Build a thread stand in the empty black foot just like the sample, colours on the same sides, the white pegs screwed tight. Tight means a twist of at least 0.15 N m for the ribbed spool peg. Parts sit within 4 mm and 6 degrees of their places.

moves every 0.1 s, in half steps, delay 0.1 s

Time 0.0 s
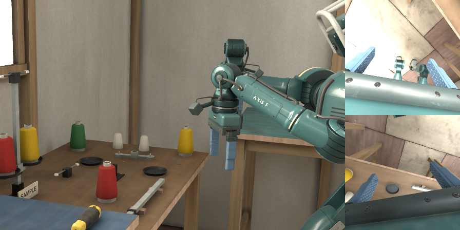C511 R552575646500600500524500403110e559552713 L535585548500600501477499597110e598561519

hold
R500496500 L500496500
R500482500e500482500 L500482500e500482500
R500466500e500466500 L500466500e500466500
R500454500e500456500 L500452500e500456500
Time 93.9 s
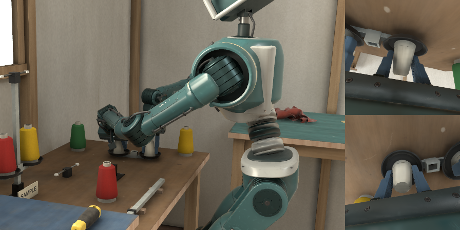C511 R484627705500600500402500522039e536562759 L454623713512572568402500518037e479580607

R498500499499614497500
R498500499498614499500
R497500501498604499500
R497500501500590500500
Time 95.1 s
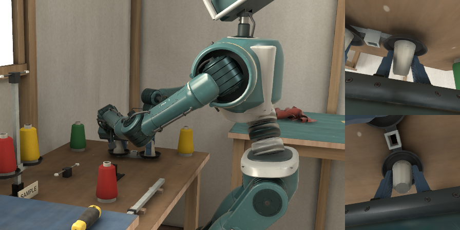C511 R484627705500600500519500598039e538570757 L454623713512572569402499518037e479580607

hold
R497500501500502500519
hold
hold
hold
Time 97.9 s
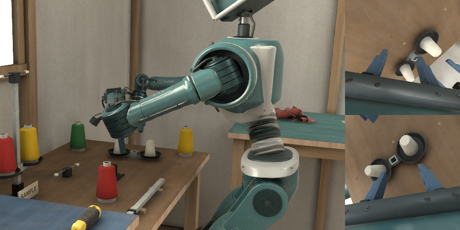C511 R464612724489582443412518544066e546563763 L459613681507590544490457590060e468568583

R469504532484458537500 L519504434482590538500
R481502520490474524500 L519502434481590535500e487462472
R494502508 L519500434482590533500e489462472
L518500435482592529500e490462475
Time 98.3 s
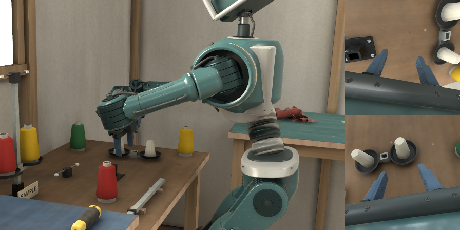C511 R458613730488572431401500517066e539567759 L463614667503596528559476577060e465561576

L517502437478594523500
R500500500500500500500 L516502439476596517500
L515500441477596516500
R500500500 L515500441478594514500
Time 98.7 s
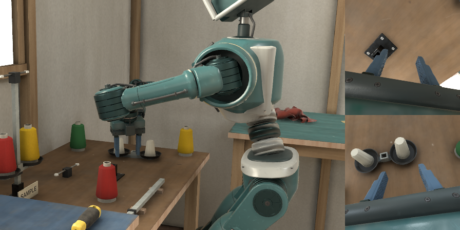C511 R458613730488572431401500517066e539567759 L467614653500599512598498521060e463554572

L515500441476594508500
L515500441474596503500e495470496
L517498442473596500500e495470496
L517498442474594499500e497474496
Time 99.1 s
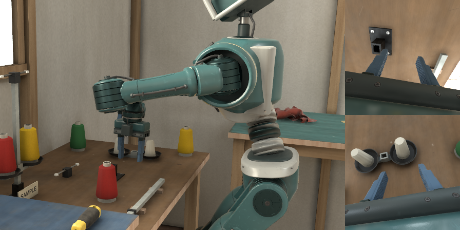C511 R458613730488572431401500517066e539567759 L470614640496600495588501452060e462548569

L515500441473594496500e497472496
L515500441471594491500
L517498437470592483500
L519498434468592480500
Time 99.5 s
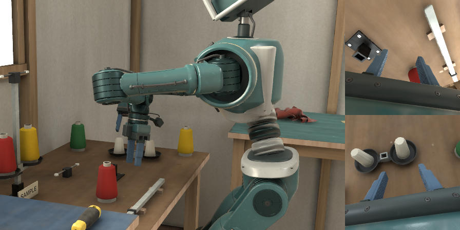C511 R458613730488572431401500517066e539567759 L474614627491597479535484408060e462542568

L519498434468592478500
L518496435467590475500
L518498435466588468500
L518500435466586466500
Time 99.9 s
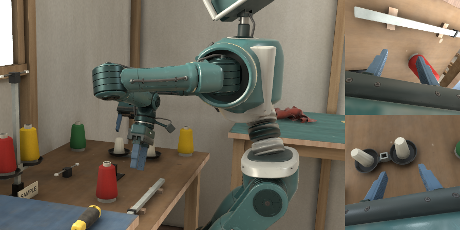C511 R458613730488572431401500517066e539567759 L478613613488592463467461414060e462538566

L518504435465584463500e498484499
L518508440465582458500e498490508
L517514446464578451500e497498512
L516518448464576449500e498506517
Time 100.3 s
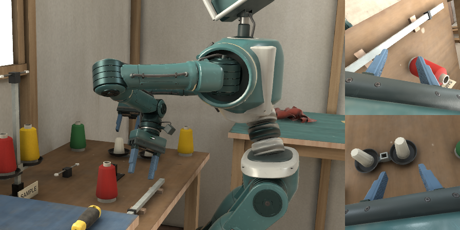C511 R458613730488572431401500517066e539567759 L482615599486584448414463464060e462536565

L513520451465572452500e497508521
L512518457469564458500
L508516464474550465500
L506508478484532477500
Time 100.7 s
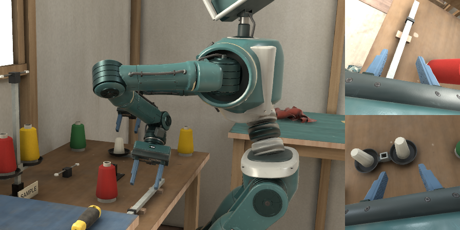C511 R458613730488572431401500517066e539567758 L485619589483575436402492518060e461537569

hold
L501500498
L500500500500500500500
L500500500500500500475
L500514500
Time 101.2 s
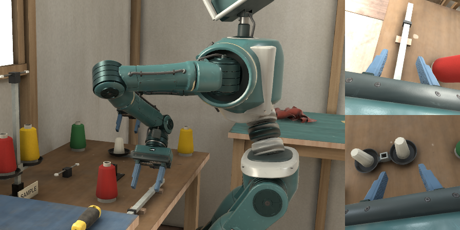C511 R458613730488572431401500517066e539567759 L485620587482573434404500527060e461538571

L500534500
L502544501
L502544501
L500532500
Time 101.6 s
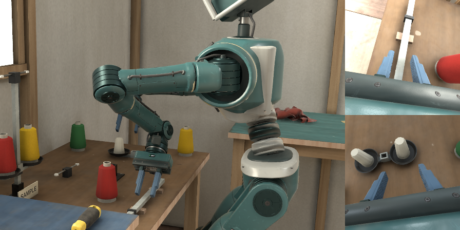C511 R458613730488572431401500517066e539567759 L485625587482573434404500527035e461542572

L500514500
hold
L499500502500502500464
hold
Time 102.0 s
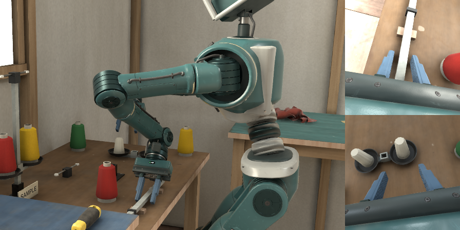C511 R458613730488572431401500517066e539567759 L485630587482573434404500527035e461545573

hold
hold
hold
hold
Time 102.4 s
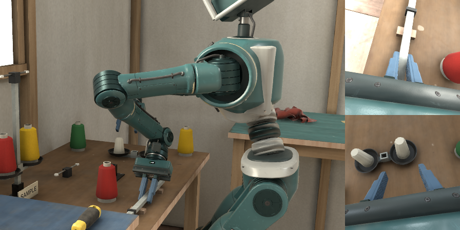C511 R458613730488572431401500517066e539567759 L485630588481573434404500528015e461545574

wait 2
R491500473 L500474504
R484500446 L500448513504498502500
R482500431 L497440534517488519500
R483500439 L493442556531476537500
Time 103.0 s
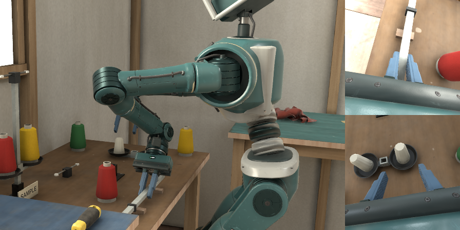C511 R456613724488572431401500517066e538568757 L485624589481574435404499527015e461541573

R490500462 L489434577543468550500
L487424591550464557500e497460534
R500500500 L487422596551464556500e497442556
L485420595553462550500e505416567
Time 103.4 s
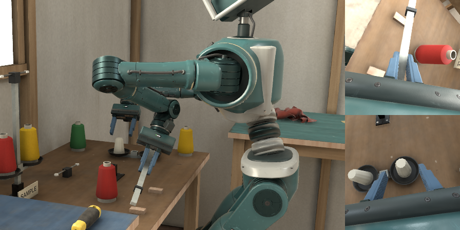C511 R454613716488572432401500517066e536569756 L483610604467582453407462500015e460533575

L474418592560460547500e509416540
L459418585566460543500e514416507
L441418571569460536500e518428471
L429418564571462528500
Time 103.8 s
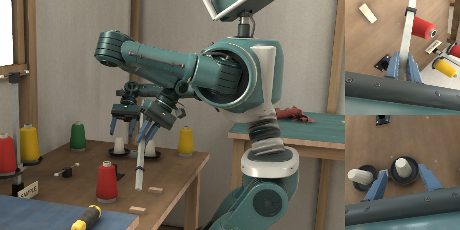C511 R454613716488572431401500517066e536570756 L478592624448582478432444453015e462516584

L421418557574464522500
L422418556574466518500
L428424552571468514500e507514439
L440440542561472512500e502526459
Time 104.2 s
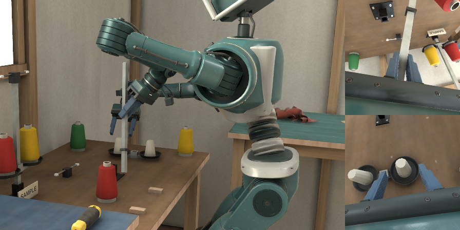C511 R454613716488572431401500517066e536570756 L462574637436577506459472413015e465510569

L460482527540482508500e497528483
L480520515518492504500
L493524505
hold
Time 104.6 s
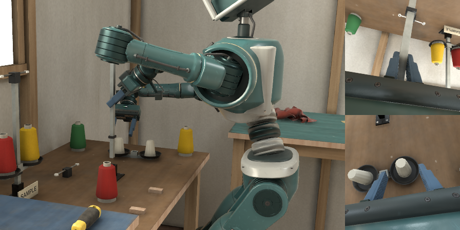C511 R454613716488572431401500517066e536570756 L452569644430569519473500404015e465515564

hold
hold
L502502510500502500500
L505506518
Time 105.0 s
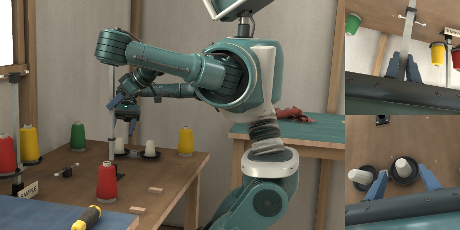C511 R454613716488572431401500517066e536569756 L452570644430569519473500404015e465516564

L504514515
L502518505
L502512501
hold
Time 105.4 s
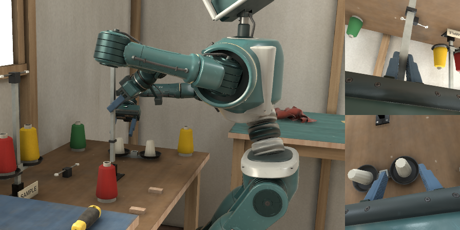C511 R454613716488572431401500517066e536569756 L452573647430569520472500404015e463518567

hold
hold
L501502498
L501506498502500501500
L501510498
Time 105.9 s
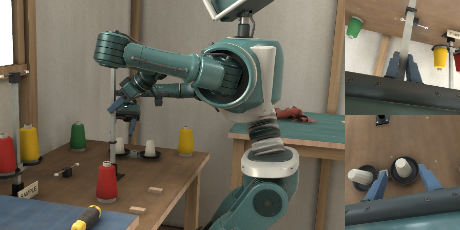C511 R454613716488572431401500517066e536569756 L453574647430569520472500404015e463518567

L500510500
L500510500
L500510500
L500510500
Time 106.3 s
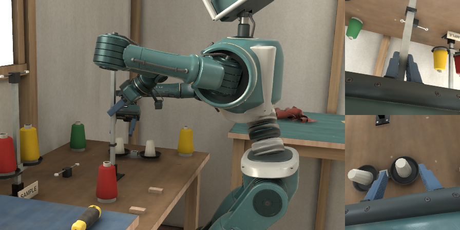C511 R454613716488572431401500517066e536569756 L453576646430569521472501404015e463520567

L500512500
L500512500
L500510500
L500508500
